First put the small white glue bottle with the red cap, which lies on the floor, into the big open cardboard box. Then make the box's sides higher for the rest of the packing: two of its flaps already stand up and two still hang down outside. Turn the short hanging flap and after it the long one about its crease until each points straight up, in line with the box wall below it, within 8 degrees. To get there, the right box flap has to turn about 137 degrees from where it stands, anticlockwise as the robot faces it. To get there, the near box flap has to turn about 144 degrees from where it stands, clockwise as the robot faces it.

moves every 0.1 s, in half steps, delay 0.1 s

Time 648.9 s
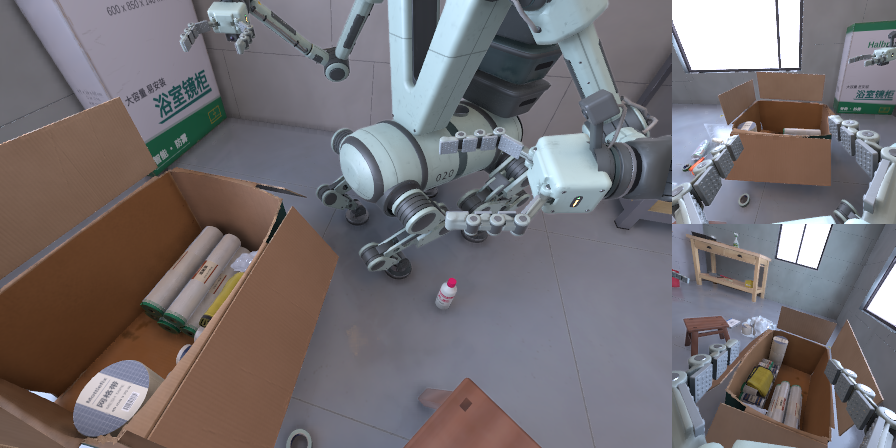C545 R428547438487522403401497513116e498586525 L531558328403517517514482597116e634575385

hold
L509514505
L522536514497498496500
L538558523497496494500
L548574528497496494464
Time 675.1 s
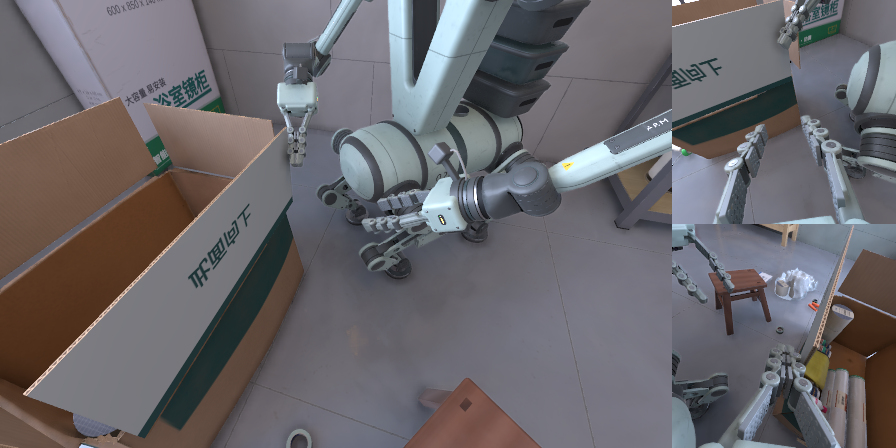C545 R473587389497559419400500503000e480579519 L517594351431557544553500585052e621501321

hold
hold
R500502500
hold
hold
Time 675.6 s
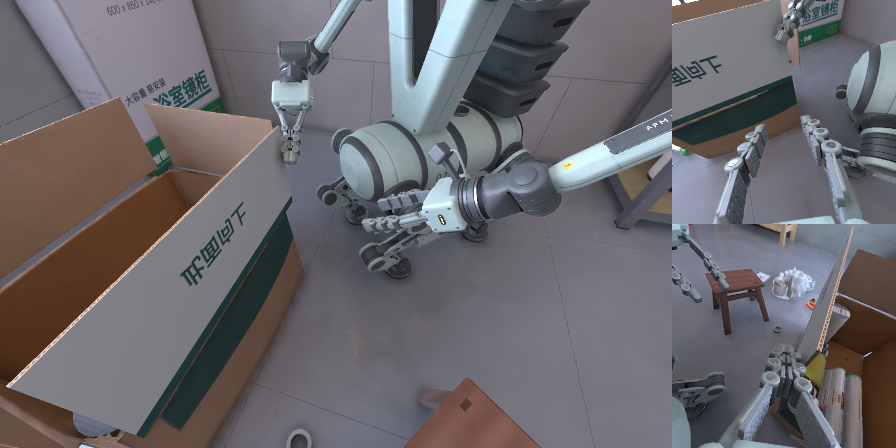C545 R472587389497559419400500504000e479578519 L517594351431557544553500585052e621501321

R522500498500494500500
R544500499498488499500
R563500497498484499500
R570500497498482499540
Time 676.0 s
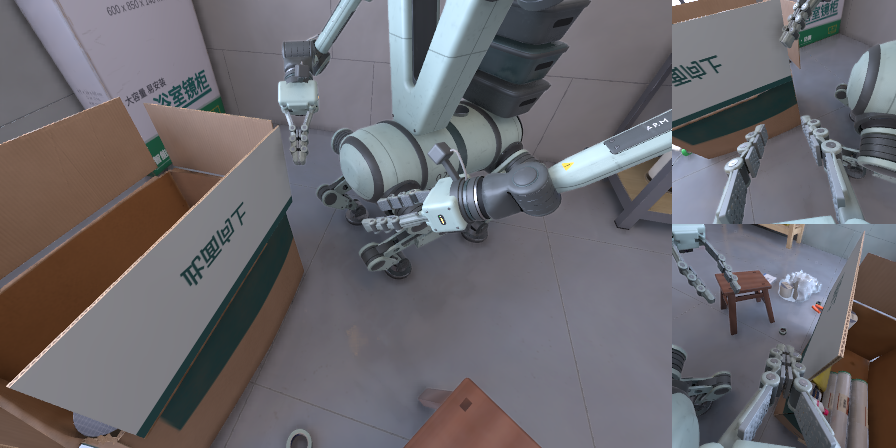C545 R478587389502558419400500498000e480578519 L517594351431557544553500585052e621501321

R563500497497484501540
R547500498499486502540
R523500499500492500540
R507498499501498498540
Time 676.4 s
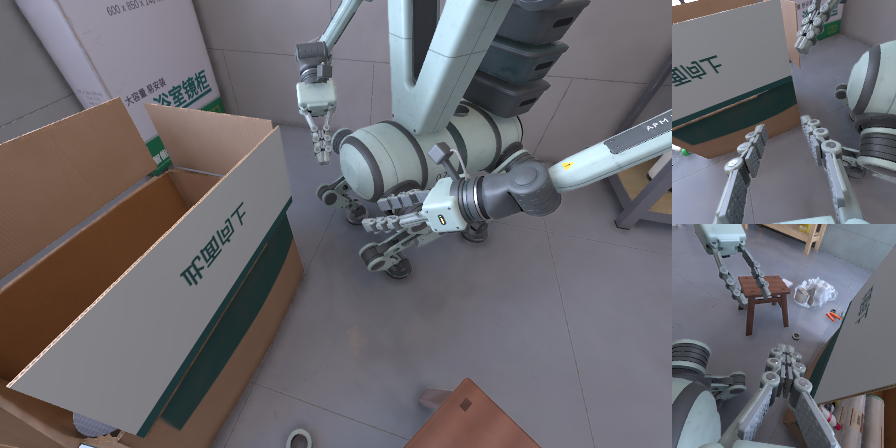C545 R490587388511557419401500487004e481580518 L517595351431557544553500585052e621501321

R502500501501500498540
R500500500500500500540
R500500500500500500540
R500500500500500500538
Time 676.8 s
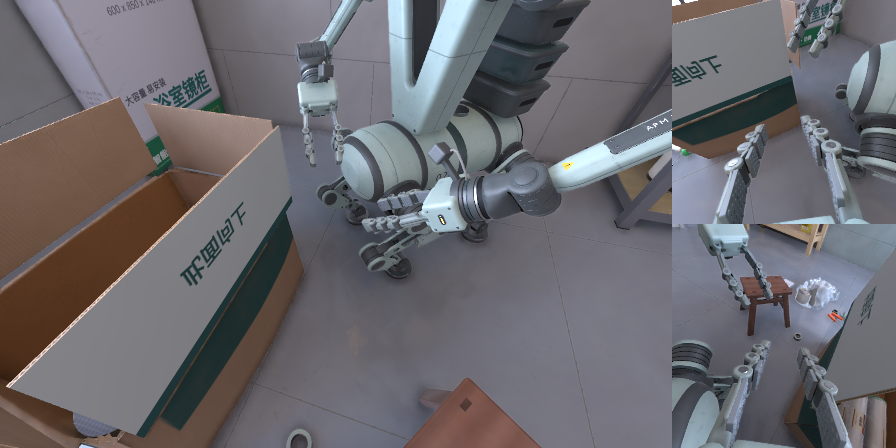C545 R491587388511558419401500487057e481580518 L517594351431557544553500585052e621501321

hold
hold
hold
hold
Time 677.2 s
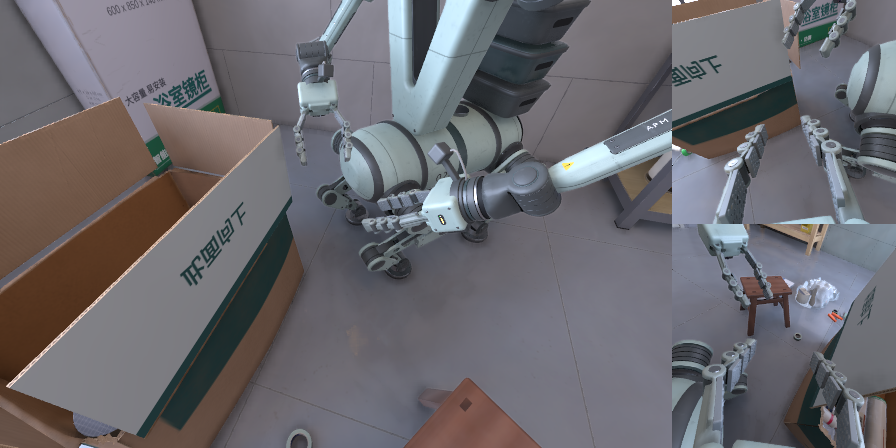C545 R491587388511557419401500487080e481580518 L517594351431557544553500585052e621501321

hold
hold
hold
hold
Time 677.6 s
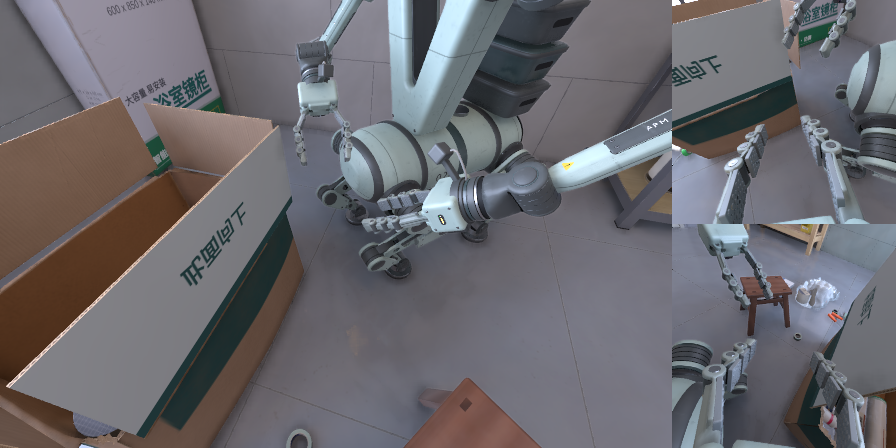C545 R491587388511558419401500487080e481580518 L517594351431557544553500585052e621501321

hold
hold
hold
hold
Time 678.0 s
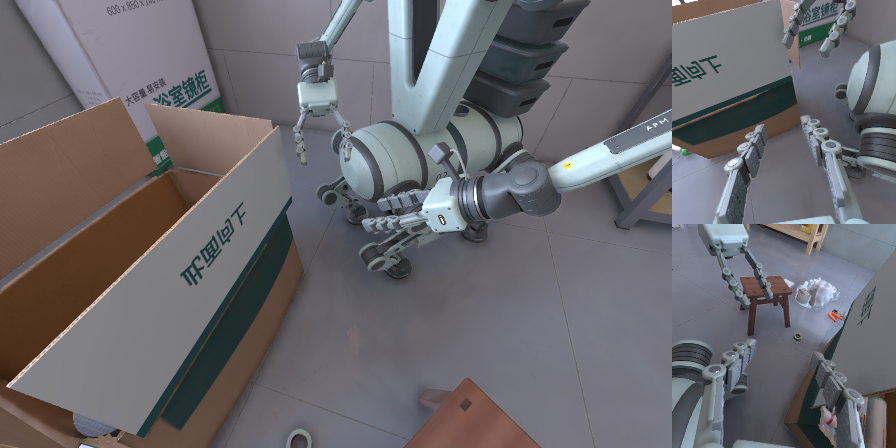C545 R491587388511558419401500487080e481580518 L517594351431557544553500585052e621501321

done
